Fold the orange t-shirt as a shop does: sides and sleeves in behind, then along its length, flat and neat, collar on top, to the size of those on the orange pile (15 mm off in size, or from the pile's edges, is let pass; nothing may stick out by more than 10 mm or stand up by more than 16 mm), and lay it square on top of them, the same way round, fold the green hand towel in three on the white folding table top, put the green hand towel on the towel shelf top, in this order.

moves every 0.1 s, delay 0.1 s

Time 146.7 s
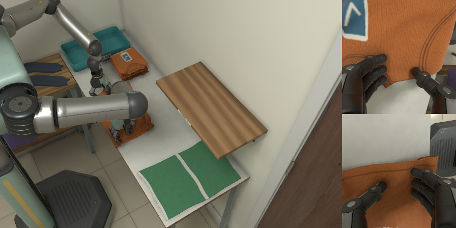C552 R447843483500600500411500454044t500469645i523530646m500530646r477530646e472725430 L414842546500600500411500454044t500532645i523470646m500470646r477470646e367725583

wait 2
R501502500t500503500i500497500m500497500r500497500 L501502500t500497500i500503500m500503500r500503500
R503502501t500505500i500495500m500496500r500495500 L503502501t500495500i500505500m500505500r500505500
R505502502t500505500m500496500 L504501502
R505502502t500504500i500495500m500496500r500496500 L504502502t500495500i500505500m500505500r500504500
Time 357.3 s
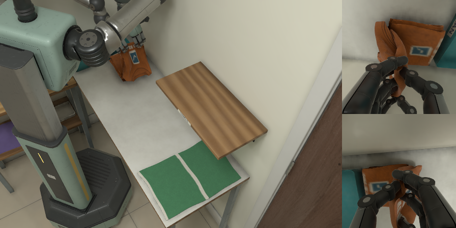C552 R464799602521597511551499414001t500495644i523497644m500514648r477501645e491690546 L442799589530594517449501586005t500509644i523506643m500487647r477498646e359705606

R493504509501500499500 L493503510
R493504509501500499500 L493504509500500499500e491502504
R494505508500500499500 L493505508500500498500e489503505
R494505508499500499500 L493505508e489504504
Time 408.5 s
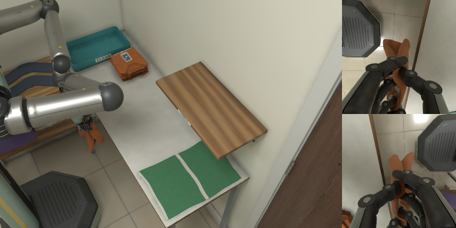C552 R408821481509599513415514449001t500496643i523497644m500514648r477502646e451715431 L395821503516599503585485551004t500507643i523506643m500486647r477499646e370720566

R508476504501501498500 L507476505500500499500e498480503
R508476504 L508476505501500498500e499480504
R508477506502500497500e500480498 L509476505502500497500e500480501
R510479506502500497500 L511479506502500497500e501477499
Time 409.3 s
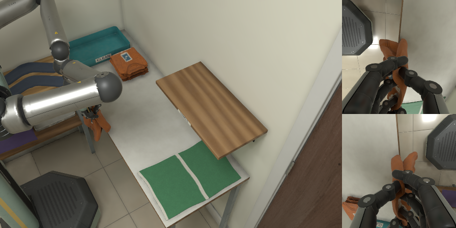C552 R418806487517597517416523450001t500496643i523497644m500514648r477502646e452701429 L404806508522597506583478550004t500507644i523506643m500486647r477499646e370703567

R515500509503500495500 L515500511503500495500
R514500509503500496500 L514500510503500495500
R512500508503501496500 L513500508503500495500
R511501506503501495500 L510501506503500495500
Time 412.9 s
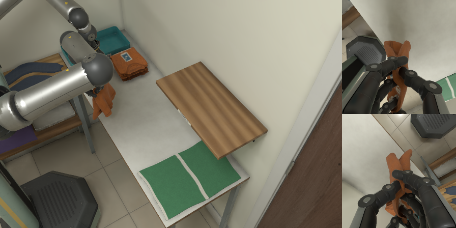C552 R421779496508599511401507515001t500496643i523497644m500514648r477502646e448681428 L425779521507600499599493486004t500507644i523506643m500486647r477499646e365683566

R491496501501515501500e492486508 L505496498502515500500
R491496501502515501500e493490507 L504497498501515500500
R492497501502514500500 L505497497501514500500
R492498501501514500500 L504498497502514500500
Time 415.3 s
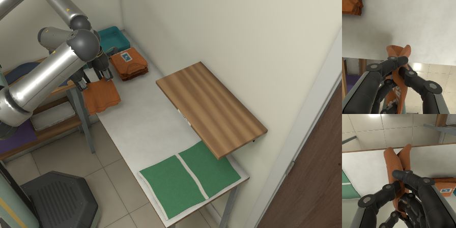C552 R410777502521597513448500586001t500496643i523497644m500514648r477503646e436671444 L432777514511599507551500414004t500507644i523506643m500486647r477500646e372676554

B514502500
B523504500
B531505500
B538506500
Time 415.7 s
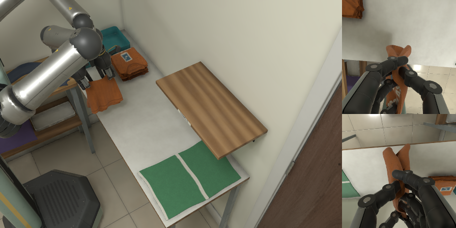C552 R414777505521597513448500586001t500496643i523497644m500514648r477503646e441672447 L435777517511599507551500414004t500507644i523506643m500486647r477500646e377676558

B542506500
B546507500
B551508500
B551508500
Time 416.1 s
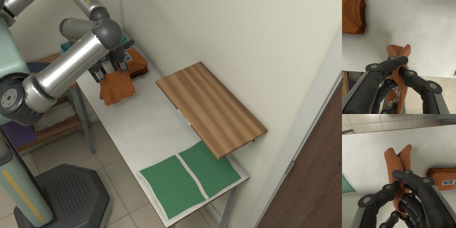C552 R427778515521597513448500586001t500496643i523497644m500514648r477503646e455672459 L448778528511599507552500414004t500507644i523506643m500486647r477500646e391676570

B551508501
B550508501
B548507500
B543506500
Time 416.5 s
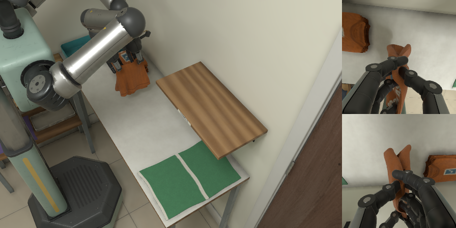C552 R446777532521597513448500586001t500496643i523497644m500514648r477503646e473672474 L468777545511599507552500414004t500507644i523506643m500486647r477500646e408676584

B539506500
B532505500
B524504500
B516503500
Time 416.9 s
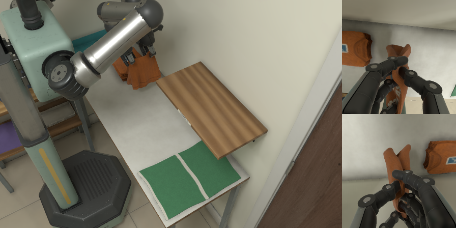C552 R460777543521597513448500586001t500496643i523497644m500514648r477503646e486671485 L481777555511599507552500414004t500507644i523506643m500486647r477500646e422676595

B508501500
hold
hold
hold
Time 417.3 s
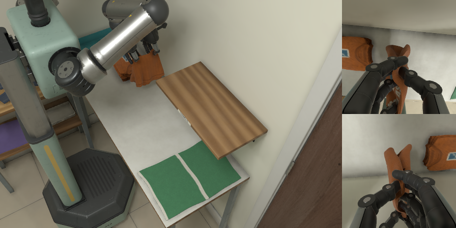C552 R463777546521597513448500586001t500496643i523497644m500514648r477503646e489671488 L484777558511599507552500414004t500507644i523506643m500486647r477500646e425676598

hold
hold
hold
hold
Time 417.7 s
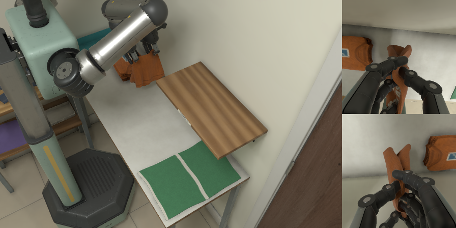C552 R463777545521597513448500586001t500496643i523497644m500514648r477503646e489672487 L484777558511599507552500414004t500507644i523506643m500486647r477500646e425676598

hold
R499499499
hold
hold
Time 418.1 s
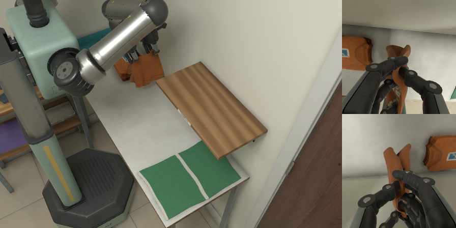C552 R463777545521597513448500586001t500496643i523497644m500514648r477503646e489672487 L484777558511599507552500414004t500507644i523506643m500486647r477500646e425676598

hold
R497499502 L497499502
R495498504 L495499505
R494498506 L494499507
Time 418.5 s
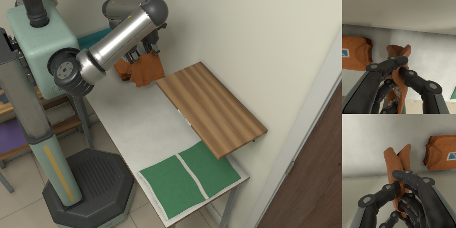C552 R463777546521597513448500586001t500496643i523497644m500514648r477503646e489672488 L484777558511599507552500414004t500507644i523506643m500486647r477500646e425676598

R494499508 L494499508
R493499508501500500500 L495499509501500500500
R493498508 L494499509
R493498509 L493499508
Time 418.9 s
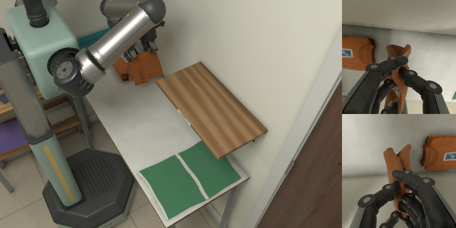C552 R460777549521597513448500586001t500496643i523497644m500514648r477503646e487672491 L482777562511599507552500414004t500507644i523506643m500486647r477500646e422676601

R493499509501500499500 L493499509
R492499510 L493499511501500499500
R492499510 L493499511
R492499510 L492499511
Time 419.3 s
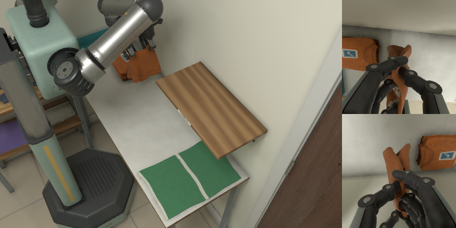C552 R458777554521597514448499586001t500496643i523497644m500514648r477503646e485672495 L479777567512599508552501414004t500507644i523506643m500486647r477500646e419675604

R492498511501500500500 L492499511501500500500
R491498511 L492499512
R491499512501500499500 L492499512
R491499512501500499500 L492499512501500500500
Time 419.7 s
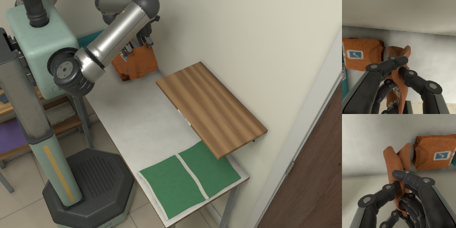C552 R455777559521597514448499586001t500496643i523497644m500514648r477503646e482673499 L476777572512599509551501414004t500507644i523506643m500486647r477500646e415675608

R491499513502500500500e491500509 L491500513
R490500513502500501500 L491500514502500501500
R490500514 L491500514
R490500514502500501500 L491500514502499501500
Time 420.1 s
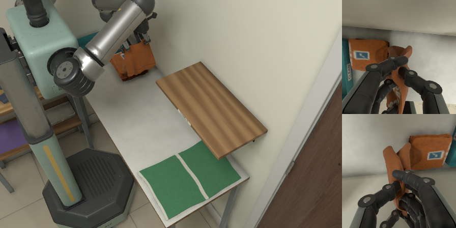C552 R451777565521596516448497585001t500496643i523497644m500514648r477503646e478674504 L473777578511599510551503414004t500507644i523506643m500486647r477500646e411675612

R490500514 L490501515
R491501513502500501500 L491502514502500501500e493499504
R491502511 L492502512502500501500
R493504509502500501500 L493503509
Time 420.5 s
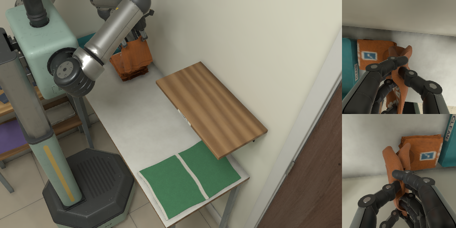C552 R447778573520596518448495585001t500496643i523497644m500514648r477503646e474676508 L469778586510599512552505415004t500507644i523506643m500486647r477500646e407675614

R494506508 L494506508501500500500
R495511506 L495512507
R496514503 L497516504
R500515498499500499500 L500516499499500499500
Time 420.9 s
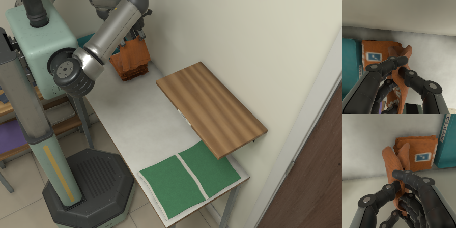C552 R444781577519596519448493585001t500496643i523497644m500514648r477503646e472679511 L466781590510599513552506415004t500507644i523506643m500486647r477500646e404677617

R504514493498500498500 L503514494
R504514490498500498500e498505504 L505513491498500498500
R504513489497500498500 L506513489497500498500
R505511489497501498500 L505512490497500498500
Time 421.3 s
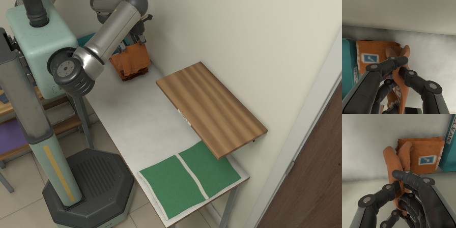C552 R445788575521596517448496585001t500496643i523497644m500514648r477503646e471682513 L467788588511599511552504414004t500507644i523506643m500486647r477500646e406681617

R505511489497501498500 L505512489497500498500
R505511489497501498500 L506511489497500498500
R506510489497501498500 L506510489497501498500
R506509489497500498500 L506509489497501498500
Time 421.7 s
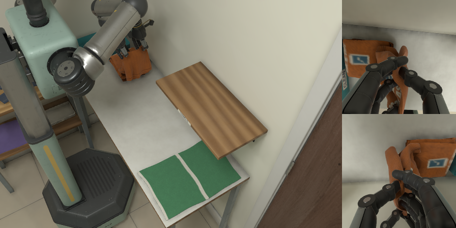C552 R448794571524596512449502586001t500496643i523497644m500514648r477503646e471684515 L470793584513599506552498414004t500507644i523506643m500486647r477500646e408685618

R505509489497500498500 L506509489497500497500
R505508489497501498500 L506509490497500497500
R505508489497501498500 L505508490497500498500
R505508489497501498500 L505507490497500498500
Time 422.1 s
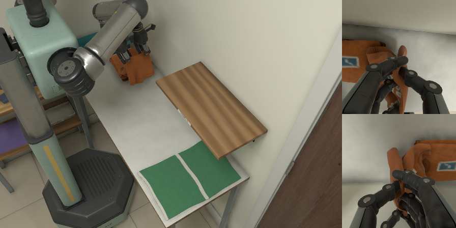C552 R450797567526596508449507586001t500496643i523497644m500514648r477503646e471687515 L472797580516599502551493414004t500507644i523506643m500486647r477500646e410689618

R505507489497501498500 L505507490497500498500
R505506490497500498500 L505507490497500497500
R504505490497500498500 L505506490497501497500
R504505490498501498500 L505506491497501498500
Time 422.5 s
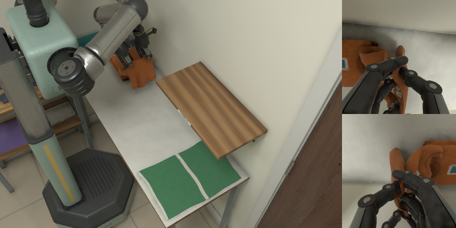C552 R453801563529596502450513586001t500496643i523497644m500514648r477503646e471689516 L475801576519598497550487415004t500507644i523506643m500486647r477500646e411693618

R504505491498501498500 L505505492498500499500
R504505491498501498500 L505505491498500498500
R504504491498500499500e497501502 L504504491498500498500
R503503492498500499500 L503504493498500499500e502502499
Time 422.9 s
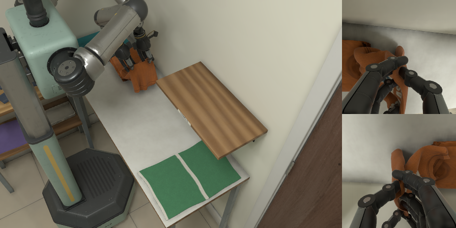C552 R455804559532595499452517586001t500496643i523497644m500514648r477503646e471690517 L477804572522597492549482415004t500507644i523506643m500486647r477500646e412696618

R502502493498500499500 L503503494498500499500
R501501495 L502501496
L501499497500500499500
L500499498
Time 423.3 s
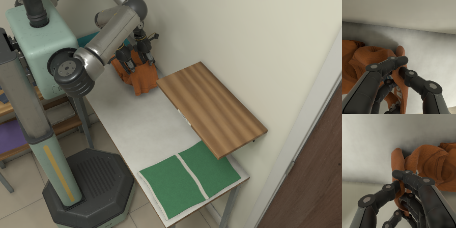C552 R456806557533594496452520585001t500495643i523497644m500514648r477503646e470690517 L478806570523597490549480415004t500508644i523506643m500486647r477500645e412697618

R499499499
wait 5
L500499499
hold
hold
R499501499500501499500 L500501499
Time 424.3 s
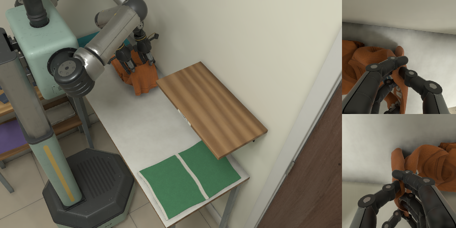C552 R456806557533594496452520585001t500495643i523497644m500514648r477503646e470690517 L478806570523597490549479415004t500508644i523506643m500486647r477500645e412697618

R499504499 L500504499499500500500
R499506499499500500500 L500506499
R500507499 L499507500499500500500
R500507499499500500500 L499508500
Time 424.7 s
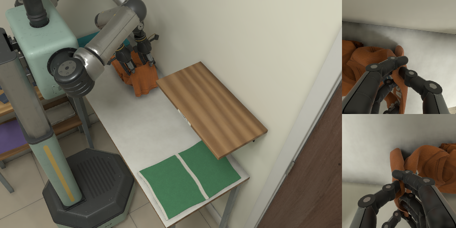C552 R456808557533594495452521585001t500495643i523497644m500514648r477503646e470692518 L478808570523597489549478416004t500508644i523506643m500486647r477500646e412698618

R499508499498500499500 L500509500499500499500
R499509498 L500509499
R499509498499501500500 L499510499499500500500
R500509498 L499510499499500501500
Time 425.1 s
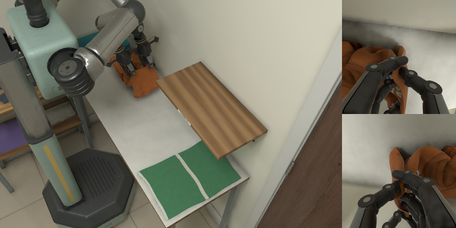C552 R456812557534594493452524585001t500495643i523497644m500514648r477503646e468695520 L478812570524596487549477416004t500508644i523506643m500486647r477500645e412701619

R500510498500500501500e504514500 L500510499499500501500
R499510498500500502500e507516498 L500510498500500501500
R499510498e506515498 L500511497500500501500
R499511497500500501500 L500511497500500501500
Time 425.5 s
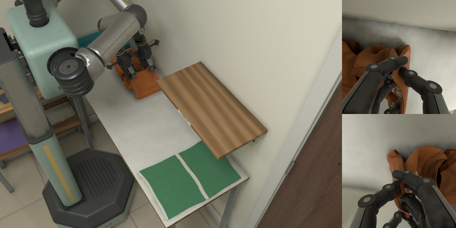C552 R456816557532594492452523585001t500495643i523497644m500514648r477503646e469700519 L478816570522596486549476416004t500508644i523506643m500486647r477500645e413704618

R499511497500500502500 L499511498500500502500
R499510497 L499510498
R499510497501500502500e507512496 L499510497501500502500
R499510497502500503500e510516493 L499510497501500503500
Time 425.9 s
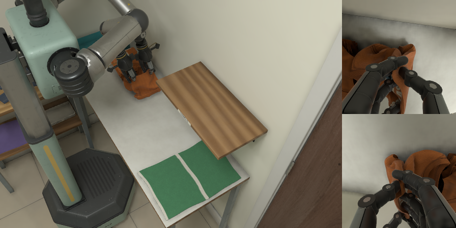C552 R456822556530595492452522585001t500495643i523497644m500514648r477503646e471705519 L478822569520597486550478416004t500508644i523506643m500486647r477500646e415707617

R500510497e509515494 L500510497501500503500
R500509497501500502500 L500509497501500502500
R498508497501500503500 L499508497501500502500
R499506497501500503500e507508495 L500506497501500502500
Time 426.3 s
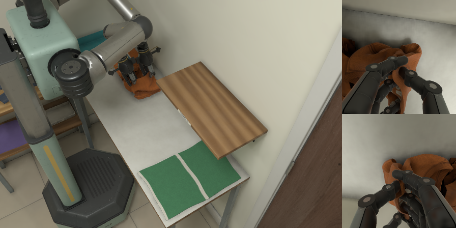C552 R456826555526596493451519585001t500495643i523497644m500514648r477502646e474711517 L478826568516598487550481416004t500507644i523506643m500486647r477500646e418711614

R499507496501500502500e508511493 L499508497501500502500
R500506497501500502500e507513494 L500507497501500502500
R500505497501500502500e507513493 L500505497501500502500
R500503497 L500502498
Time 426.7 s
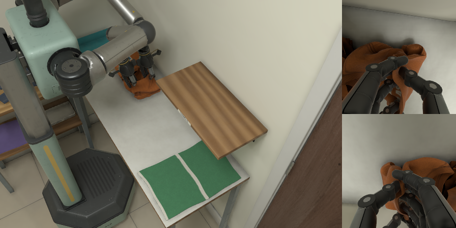C552 R456830555523597495450516585001t500495643i523497644m500514648r477502646e477714514 L477830567512599488551484415004t500507644i523506643m500486647r477500646e421712612

hold
R498500499
L499499499
hold
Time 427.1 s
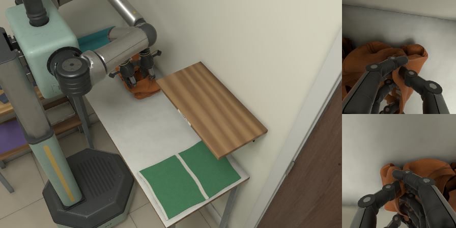C552 R456830554522597495450516585001t500495643i523497644m500514648r477502645e479716513 L477830567512599489551484415004t500507644i523506643m500486647r477500646e422712611

hold
R500501498 L500501499
R500502498501500501500 L500503499501500501500
R499504498 L499504498
R499504498501500501500 L499504498501500501500
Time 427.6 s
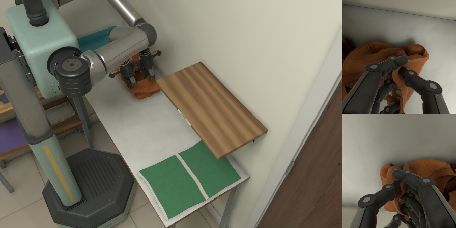C552 R456831554521598495450515585001t500495643i523497644m500514648r477502645e479717512 L477831567511599489551485415004t500507644i523506643m500486647r477500646e422713611

R499505498501500502500 L499505499501500502500
R499505498 L500505498
R499505498501500502500 L500505497501501502500
R499505498501500502500 L500505498
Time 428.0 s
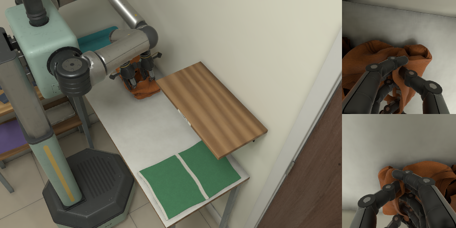C552 R455833554519598497450513585001t500495643i523497644m500514648r477502645e480718511 L477833567509599490551487415004t500507644i523506643m500486647r477500646e424714609

R500505497501500502500 L500505498501500502500
R500505497501500502500 L500505497501500502500
R501505496501500502500 L500505497502500502500
R501504495501500502500 L500504496502500502500
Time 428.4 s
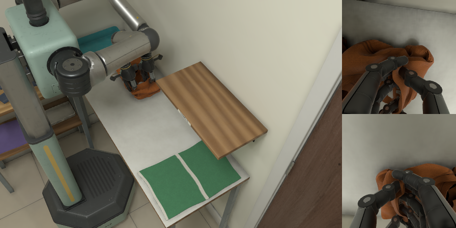C552 R455836554516599498449510586001t500496643i523497644m500514648r477502645e481720510 L477836566506599491551489415004t500507644i523506643m500486647r477500646e426716606

R501504494501500502500 L502504495501500502500
R502504494501500502500 L502504494501500502500
R502503494501500502500 L502503494
R502502495501500502500 L502503495501500501500
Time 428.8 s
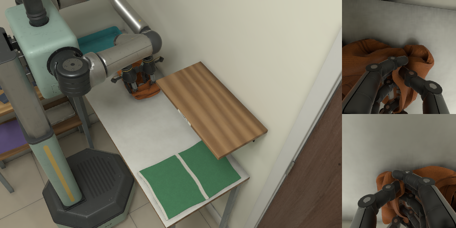C552 R456838552514599499449508586001t500496643i523497644m500514648r477502645e484721507 L478838565503600493551493414004t500507643i523507643m500486647r477500646e429717603

R502502495 L502502495501500502500
R501501495501500501500 L502502495
hold
R500500498
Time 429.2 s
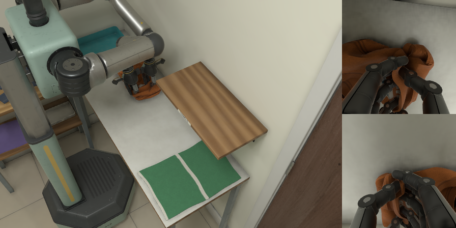C552 R457839550511599501449505586001t500496643i523497644m500514648r477502645e486722504 L479838563501600494551495414004t500507643i523507643m500486647r477500646e431718600

hold
hold
hold
hold
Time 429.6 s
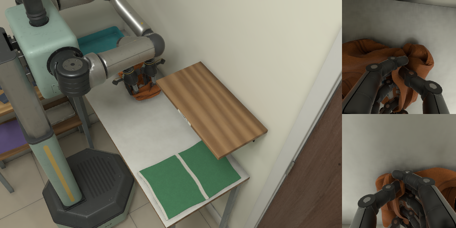C552 R457839550511599501449505586001t500496643i523497644m500514648r477502645e487722504 L479838563501600494551495414004t500507643i523507643m500486647r477500646e431718600

hold
R500499497500501500500t500500498i500508501m500495497r500504500 L501501496t500499499i500491503m500504498r500496500
R501499494t500483501i500521503m500510499r500520502 L502501493t500516501i500477504m500490499r500484501
R502500493501501499500t500469502i500533503m500520499r500526502 L502500491500501500500t500526502i500466503m500480499r500472501
R503500493501502499500t500470502i500525502m500522500r500529501 L503500491500502499500t500529502i500464501m500481500r500468501
R502499492i500519500r500524499 L503500491501502499500t500526500i500470499m500482499r500472499
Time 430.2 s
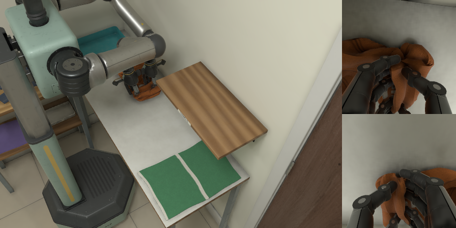C552 R458839548512599501450505586021t500483644i523516647m500522647r477517647e488722503 L480838561501600494551495414023t500518644i523488646m500477647r477486646e432718598

R502498492500502499500t500488500i500511500m500507500r500518498 L502500490501502500500t500515499i500477498m500487499r500479498
R502499492501502499500r500512498 L502500490500502500500t500506499i500485498r500485498
R502499491501502499500t500498500i500503500 L502500489500502499500t500501500i500491499r500491499
R502500490501502499500 L502500489500502499500t500497500i500500501m500501501r500500501
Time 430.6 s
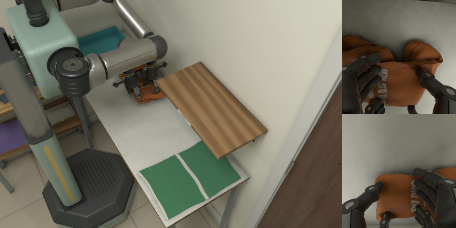C552 R459839545513599502452505588056t500463645i523535647m500536647r477541646e489722501 L481838557501600495548495412063t500539644i523458645m500459646r477458645e434719595

R501500490501502499500r500496501 L502500488500502500500t500492500i500508502m500506501r500508502
R501500490500503499500r500493502 L502500487500502500500t500488498i500512501m500510500r500512501
R501500490500503499500r500493502 L502500486500503500500t500489498i500510500m500509500r500510500
R501500490501502499500r500495501 L502500486500503500500t500492499i500508500m500508500r500508500
